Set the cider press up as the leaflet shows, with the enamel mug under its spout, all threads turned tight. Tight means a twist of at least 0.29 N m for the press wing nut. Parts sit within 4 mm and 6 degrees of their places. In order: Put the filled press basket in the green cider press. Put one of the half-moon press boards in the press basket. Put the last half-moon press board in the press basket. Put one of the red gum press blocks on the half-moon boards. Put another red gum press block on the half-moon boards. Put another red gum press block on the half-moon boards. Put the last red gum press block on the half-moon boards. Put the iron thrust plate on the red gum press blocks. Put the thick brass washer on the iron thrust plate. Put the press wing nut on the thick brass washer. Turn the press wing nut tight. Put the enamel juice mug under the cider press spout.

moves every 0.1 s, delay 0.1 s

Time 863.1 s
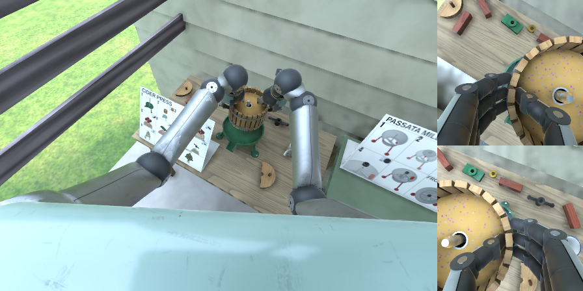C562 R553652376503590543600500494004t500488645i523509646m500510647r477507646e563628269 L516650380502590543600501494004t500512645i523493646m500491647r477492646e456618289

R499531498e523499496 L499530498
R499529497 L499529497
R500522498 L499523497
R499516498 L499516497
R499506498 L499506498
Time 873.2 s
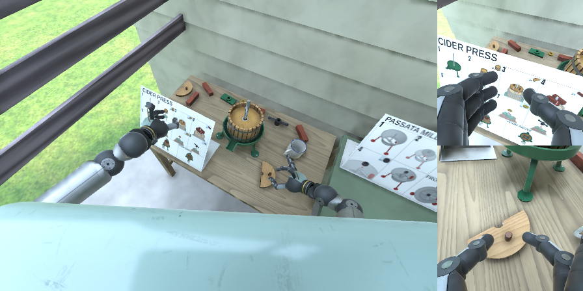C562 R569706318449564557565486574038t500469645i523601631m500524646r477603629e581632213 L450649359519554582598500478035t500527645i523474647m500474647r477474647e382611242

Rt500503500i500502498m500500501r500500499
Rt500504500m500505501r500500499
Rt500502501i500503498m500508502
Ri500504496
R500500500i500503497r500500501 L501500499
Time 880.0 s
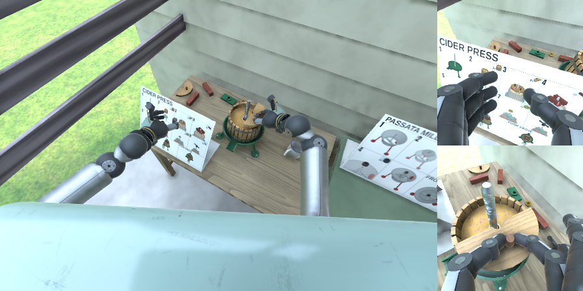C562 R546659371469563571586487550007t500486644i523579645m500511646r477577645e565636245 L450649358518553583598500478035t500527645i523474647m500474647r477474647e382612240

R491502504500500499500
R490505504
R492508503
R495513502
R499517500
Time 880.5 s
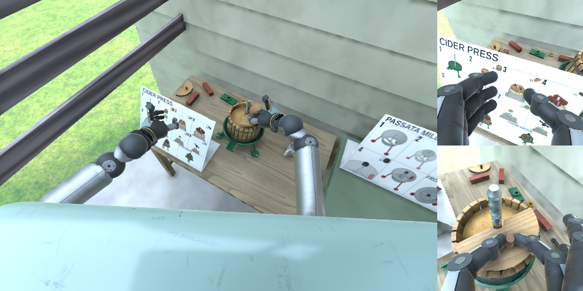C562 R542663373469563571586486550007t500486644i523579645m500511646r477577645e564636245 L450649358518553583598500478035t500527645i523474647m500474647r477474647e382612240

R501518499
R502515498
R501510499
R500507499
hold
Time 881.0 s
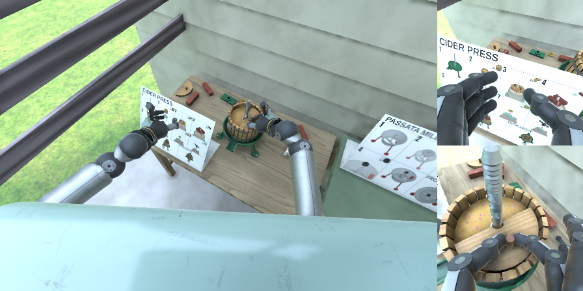C562 R542671374469563571586486550007t500486644i523579645m500511646r477577645e564636244 L450649358518553583598500478035t500527645i523474647m500474647r477474647e382612240

hold
Rt500516492m500475487
R500499499t500506498m500491497
Rt500499500m500500501
R501498499m500500499
R501492499t500499500m500500499
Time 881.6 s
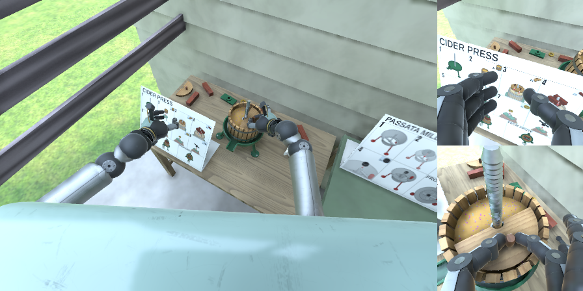C562 R542671374469563571586486550011t500485644i523579645m500513647r477577645e564636245 L450649358518553583598500478035t500527645i523474647m500474647r477474647e382612241

R501486499t500499500m500500499
R500482499t500497500i500503499m500503500r500503499
R500485499t500494500i500510495m500506500r500510495
R501490499i500514492m500506500r500514493
Ri500512492r500514492
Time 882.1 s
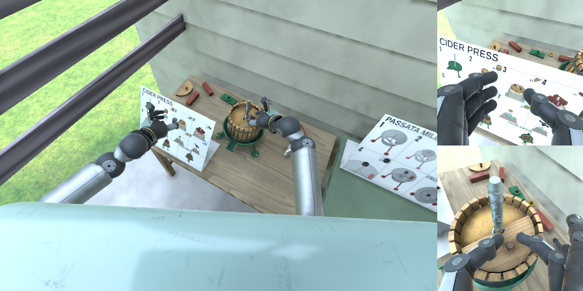C562 R542664374469563571586486550018t500481645i523585642m500517646r477583642e563636245 L450649358518553583598500478035t500527645i523474647m500474647r477474647e382612241

Ri500510493r500512492
Ri500510493r500511492
Rt500499500i500509493r500509493 Li500499500r500499500
Lt500507503i500489502m500493502r500489502
Lt500523505i500467503m500477504r500467503
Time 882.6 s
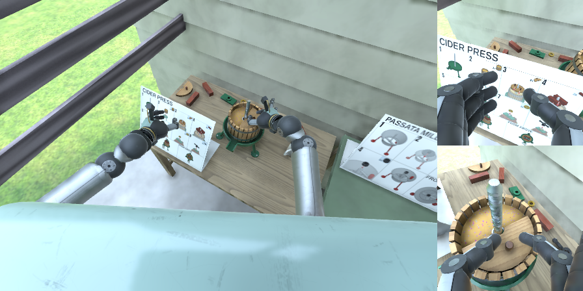C562 R542664374469563571586486550024t500478645i523601631m500520646r477601631e563636245 L450649358518553583598500478036t500527645i523474647m500474647r477474647e382612240

Lt500539502i500439492m500466502r500439492
Lt500538498i500444486m500464498r500444486
Lt500529496i500458481m500472496r500457481
hold
Lt500509497i500488491r500489492
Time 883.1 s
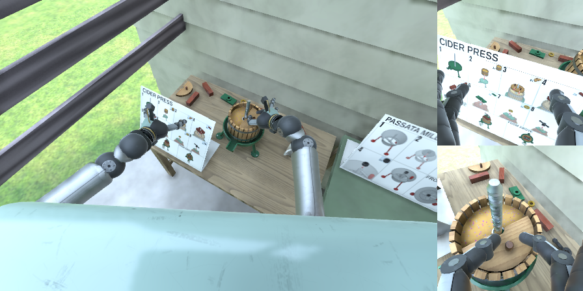C562 R542664374469563571586486550024t500478645i523602630m500520646r477602630e563636245 L450649358518553583598500478122t500570647i523405635m500430648r477404635e382612240

Lr500496496
R501500498 L500498499t500501499m500501499
R506500493501500501500 L494495499498498500500t500496499m500504499
R512500487501500503500 L487491499497496501500t500493500m500508500r500499499
R519501478501500504500 L478485500495493502500t500490500m500509500
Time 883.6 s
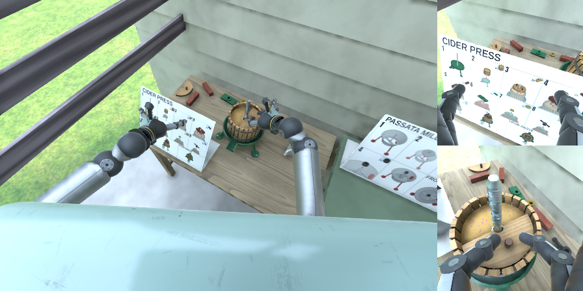C562 R543664372468563571586487550024t500478645i523602630m500520646r477602630e564636244 L448648358517555582598500480124t500572645i523398629m500430647r477398629e381611240

R525502472502500506500 L471482500493491502500t500490500m500510500
R528503469502500507500 L468479501493490502500t500491500m500510500e493492509
R529503468502500507500 L466478501493490502500t500493500m500511500e503503509
R525502472501499506500 L470481501493491502500t500494500m500511500e511512511
R518501480501499504500 L478486501495493502500t500494499m500511499e525523510
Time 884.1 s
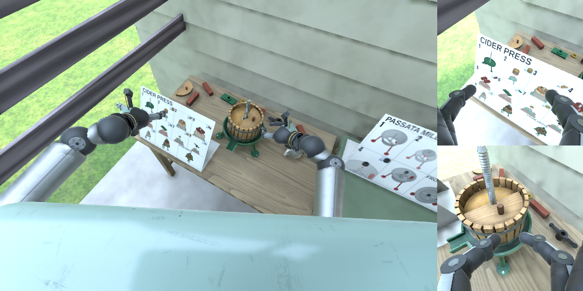C562 R557665357462557573587495549024t500478645i523602630m500520646r477602629e568636232 L432638359502564577600501496095t500559646i523398629m500446647r477397629e378607244

R514501484501500503500 L483488502496494502500t500493499m500511500e545539510
R514501485501500503500 L484490501496495501500t500493499m500511500e567550516
R514501485501499503500 L485491500496495501500t500492500m500511500e580547525
R512501488501499503500 L489494499497496501500t500491500m500512500e572532528
R506501493 L495497500t500491500m500512500e542514520
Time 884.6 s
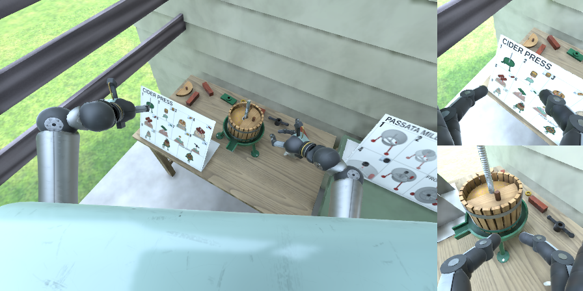C562 R564666348458553574587499550024t500478645i523602630m500520646r477602629e572636225 L422632360493569572600503506069t500550645i523397629m500463647r477397629e404626250

R502500497 Lt500491500m500512500e515504509
Lt500491500m500505500
Lt500490500m500504500
L501500499t500489500m500502500
Lt500488500
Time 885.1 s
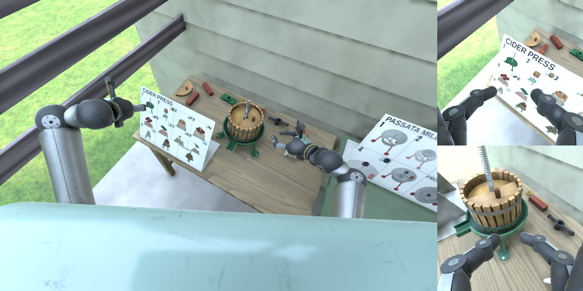C562 R565666347458553574587500550024t500478645i523602630m500520646r477602629e573636224 L421632360492570571600504507045t500537645i523397629m500474647r477397629e414630254

Lt500497499m500507498r500501501
Lt500499500m500501500r500500501 B500500493
Lt500498500 B500500480
Lt500498500m500501500 B500500465
R501499499 Lt500490498i500504503m500513496r500503502 B500500453
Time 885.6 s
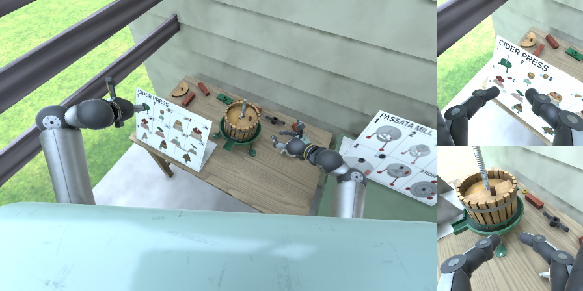C562 R565666347458553574586499550024t500478645i523602630m500520646r477602629e573636225 L421633360493570571600504507035t500530645i523397629m500477646r477398630e414630253

Lt500498500i500499500m500499500r500499499 B500500441
Lt500498500i500499499r500497497 B500500434
Lm500492502r500497498 B500500430
Lr500496496 B500500429
Lr500497498 B500500431
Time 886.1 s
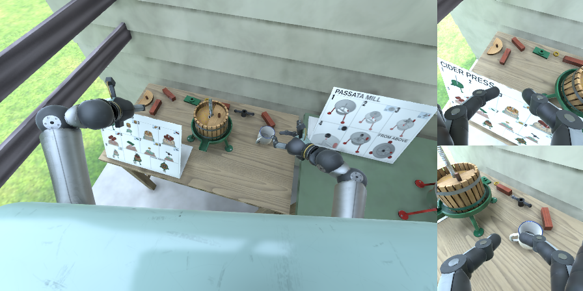C562 R565666347458553574586500550024t500478645i523602630m500520646r477602629e573636226 L421633360492570571600504507031t500526645i523398629m500477646r477399631e413630251

B500500438
B500500447
B500500459
B500500474
B500500488
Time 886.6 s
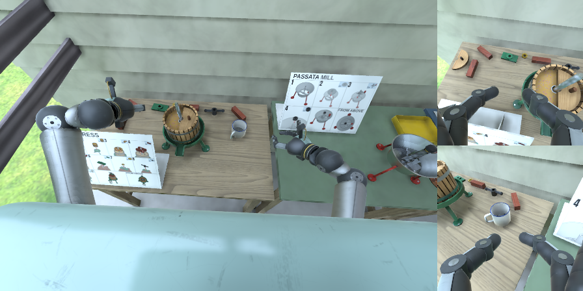C562 R565666347457553574586500550024t500478645i523602630m500520646r477602629e573636225 L421632360492570571600504507032t500526645i523398629m500476646r477398630e414630253

B503503497
B510511500
B519520501
B527527501
B534534500
